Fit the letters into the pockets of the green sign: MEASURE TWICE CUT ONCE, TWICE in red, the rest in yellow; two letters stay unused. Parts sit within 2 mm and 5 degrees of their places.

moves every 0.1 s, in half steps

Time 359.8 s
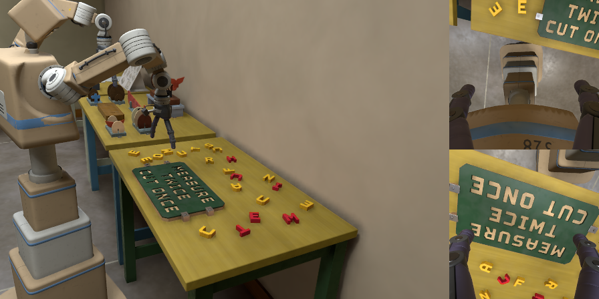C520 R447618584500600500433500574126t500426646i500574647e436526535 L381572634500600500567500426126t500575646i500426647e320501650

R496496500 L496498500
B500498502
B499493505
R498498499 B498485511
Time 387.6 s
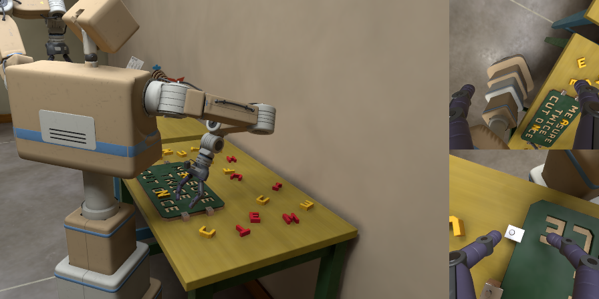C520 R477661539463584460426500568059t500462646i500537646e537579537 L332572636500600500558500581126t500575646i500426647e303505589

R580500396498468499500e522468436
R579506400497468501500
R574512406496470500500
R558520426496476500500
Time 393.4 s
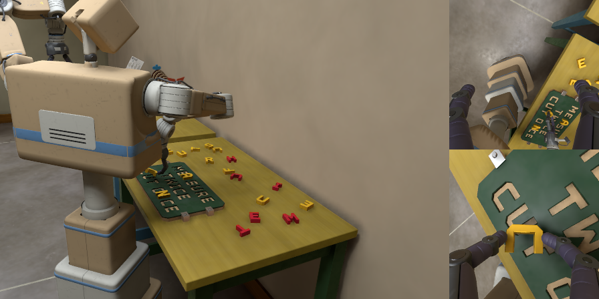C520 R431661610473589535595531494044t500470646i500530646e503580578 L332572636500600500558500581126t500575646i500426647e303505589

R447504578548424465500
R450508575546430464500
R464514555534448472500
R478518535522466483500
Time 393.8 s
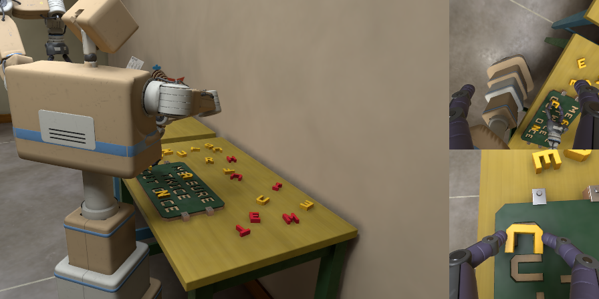C520 R421664624474584548590504543044t500470646i500530646e491579583 L332572636500600500558500581126t500575646i500426647e303505589

R492518516512484492500
R499512502
R503506497
hold
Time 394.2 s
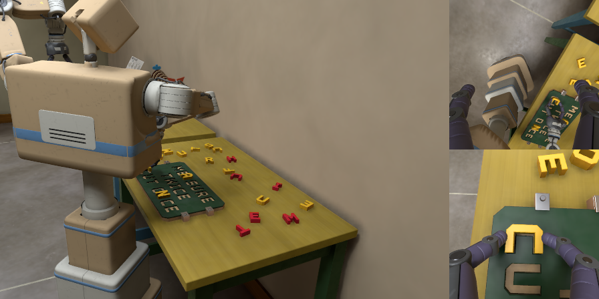C520 R420666626474583549589501547044t500470646i500530646e489581584 L332572636500600500558500581126t500575646i500426647e303505589

hold
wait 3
R504496495
hold
hold
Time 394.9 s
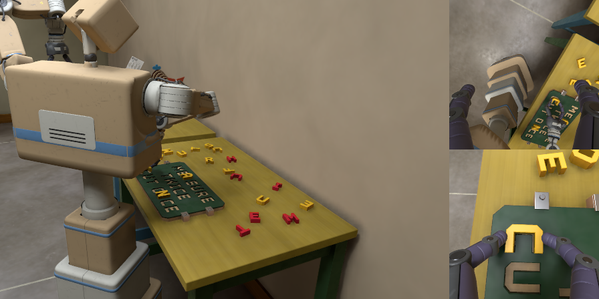C520 R421666625473583549589501546044t500470646i500530646e489581583 L332572636500600500558500581126t500575646i500426647e303505589

hold
R501500498
R501500496501500498500
R501502496
R501506496
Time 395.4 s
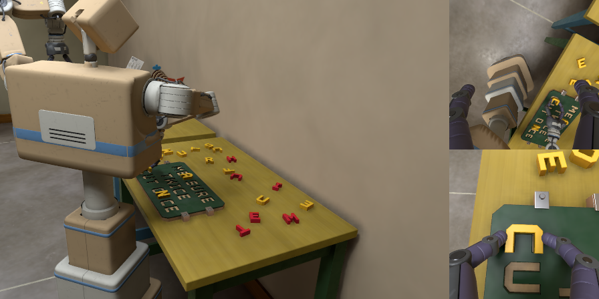C520 R421667625474583549589500546044t500470646i500530646e489581583 L332572636500600500558500581126t500575646i500426647e303505589

R501508496
R501508496
R501508496
hold
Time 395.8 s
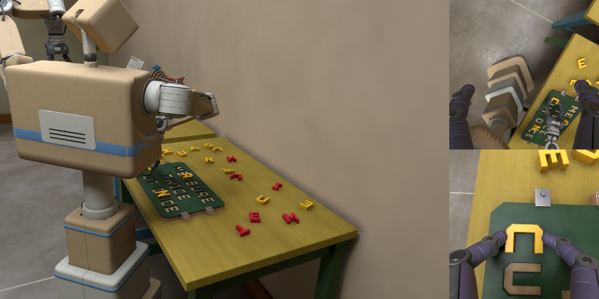C520 R421669625474583550589500546044t500470646i500530646e488582583 L332572636501600500558500581126t500575646i500426647e303505589

hold
R503498497
hold
Rt500507499i500489498
R503500497t500501500i500500501
Rt500498500i500502500
Rt500496500i500504500
R501494498t500494500i500506500
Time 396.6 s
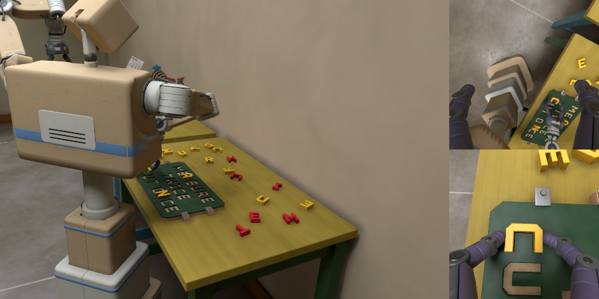C520 R421669625474583549589500546048t500467646i500532646e489583583 L332572636500600500558500581126t500575646i500426647e303505589

R501484498t500494500i500507500
R504474495499502502500t500496500i500505500
R512466490497504501500t500499500i500501500
R536466473492514505500
